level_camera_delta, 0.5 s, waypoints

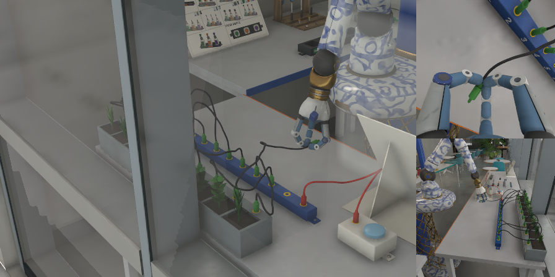R 237 934 1677, -22 96 -19, -73 -4 68, 3, tips 0 -14 132, 2 2 132, -9 6 130. Base. Camera 1013, -2 47 88, 100 5 0

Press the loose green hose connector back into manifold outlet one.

R444400387444499563497t500510495i487492489m508494494 B500500500
